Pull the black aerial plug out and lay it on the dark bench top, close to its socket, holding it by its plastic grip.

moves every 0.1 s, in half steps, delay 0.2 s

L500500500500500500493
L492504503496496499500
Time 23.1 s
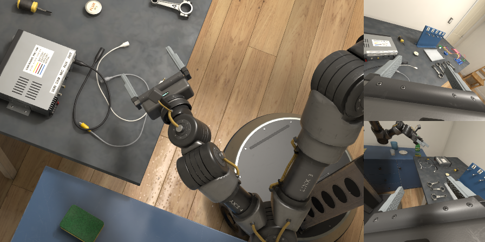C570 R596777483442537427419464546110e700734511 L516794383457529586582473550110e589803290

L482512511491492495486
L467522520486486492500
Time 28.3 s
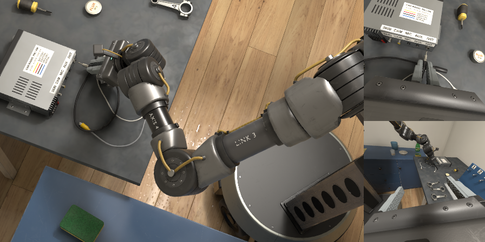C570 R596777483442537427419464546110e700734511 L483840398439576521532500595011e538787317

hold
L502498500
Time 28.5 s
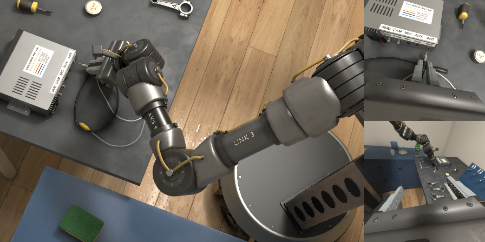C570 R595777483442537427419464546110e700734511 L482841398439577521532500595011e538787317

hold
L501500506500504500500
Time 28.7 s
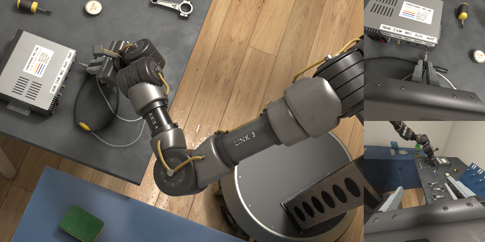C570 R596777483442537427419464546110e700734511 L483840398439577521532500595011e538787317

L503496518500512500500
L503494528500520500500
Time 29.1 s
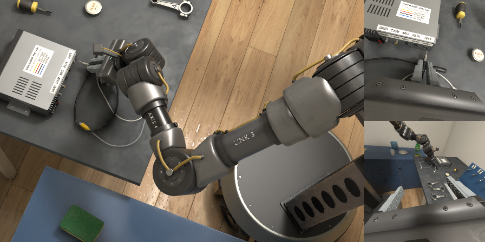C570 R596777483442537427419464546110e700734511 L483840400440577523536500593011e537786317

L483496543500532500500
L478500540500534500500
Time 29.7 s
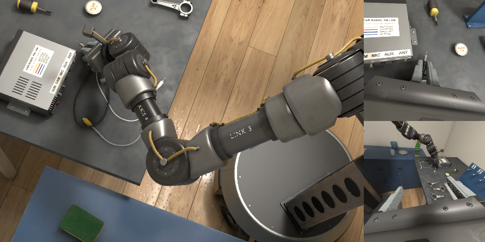C570 R596777483442537427419464546110e700734511 L478840412451577541564500577011e533783322

L496516503
L500512500500502500500
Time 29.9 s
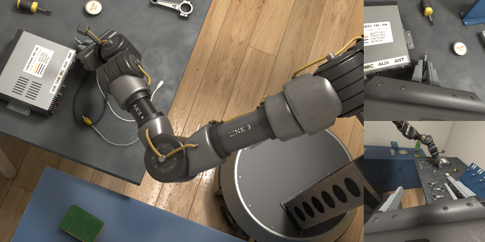C570 R596777483442537427419464546110e700734511 L476842414455577545571500570011e532783323

L502508500
L502506500
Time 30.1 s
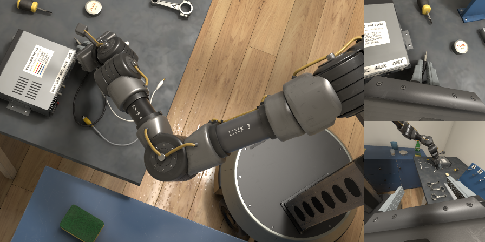C570 R596777483442537427419464546110e700734511 L476844414456577547573500568011e532783323

hold
L500502500
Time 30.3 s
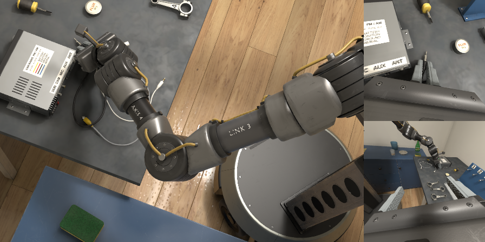C570 R596777483442537427419464546110e700734511 L476844414456577547573500568011e532783324

hold
hold
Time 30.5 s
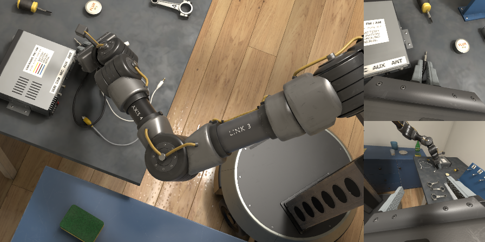C570 R596777483442537427419464546110e700734511 L476845414456577547573500568011e532783323

L500502500500500500510
L500502500500500500509
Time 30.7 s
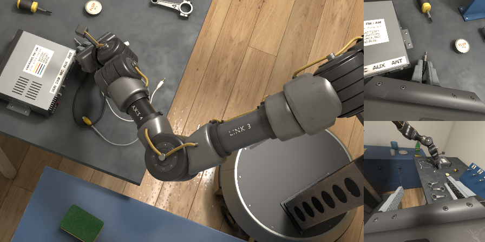C570 R596777483442537427419464546110e700734511 L476845414456577547573500568011e532783324

hold
hold
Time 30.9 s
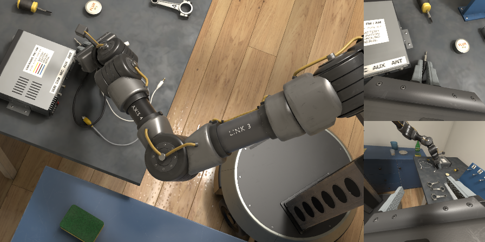C570 R596777483442537427419464546110e700734511 L476845414456577547573500568011e532783324

L500494500
L502484498
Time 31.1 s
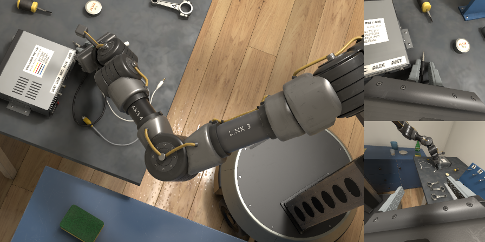C570 R596777483442537427419464546110e700734511 L476845414456577547573500568021e532783324

L503468495
L509452490
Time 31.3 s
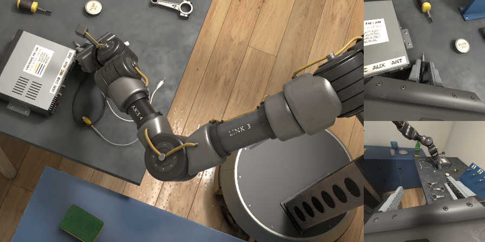C570 R596777483442537427419464546110e700734511 L476844414456577547573500568020e532783323

L514440485
L521434478
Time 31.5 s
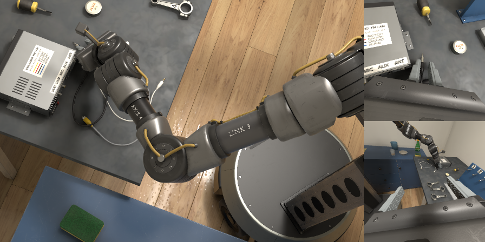C570 R596777483442537427419464546110e700734511 L476840413456577547573500568020e532782322

L526436471500500500540e490462465
L531440466500500500540
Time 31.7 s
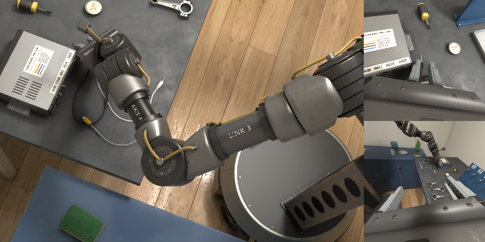C570 R596777483442537427419464546110e700734511 L478836412456577547573500568020e530778320

L533450466500500500540
L528462471500500498540
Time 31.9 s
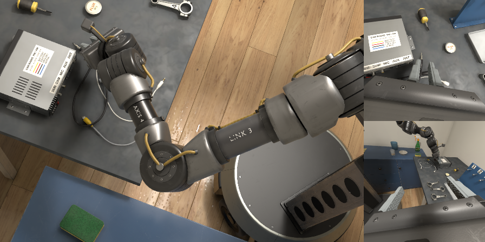C570 R596777483442537427419464546110e700734511 L481827408456576547573500568020e529774316

L519476481500500498540
L509490490500500500540
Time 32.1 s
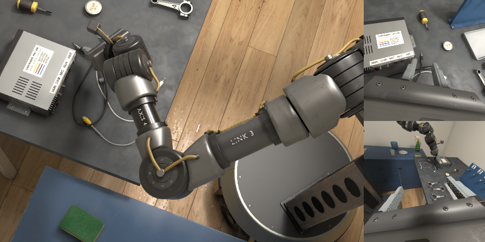C570 R596777483442537427419464546110e700734511 L485822405456576547573500568046e529769311

L502498498500500500540
L500502500500500500528
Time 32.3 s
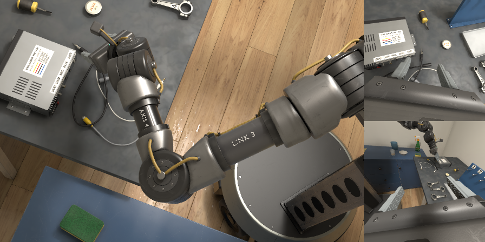C570 R596777483442537427419464546110e700734511 L486820403456577547573500568075e528766309

hold
L500500500
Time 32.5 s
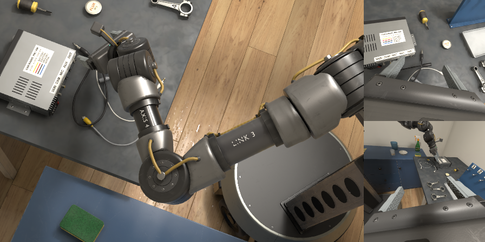C570 R596777483442537427419464546110e700734511 L486820403456577547573500568104e528765308

hold
hold
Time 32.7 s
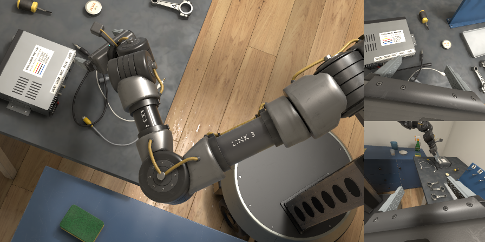C570 R596777483442537427419464546110e700734511 L486820403456576547573500568110e528765308

hold
hold
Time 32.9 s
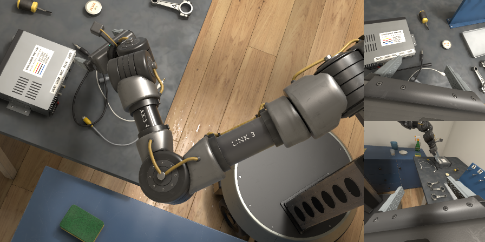C570 R596777483442537427419464546110e700734511 L486820403456576547573500568110e528765308

hold
hold
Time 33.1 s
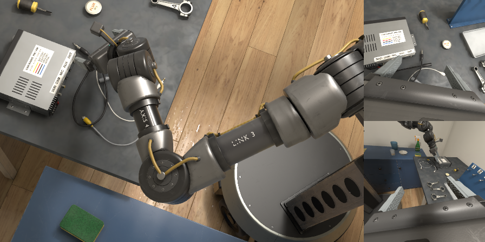C570 R596777483442537427419464546110e700734511 L486820403456576547573500568110e528765308

hold
hold
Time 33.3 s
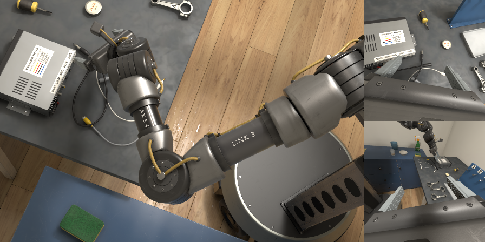C570 R596777483442537427419464546110e700734511 L486820403456576547573500568110e528765308

done
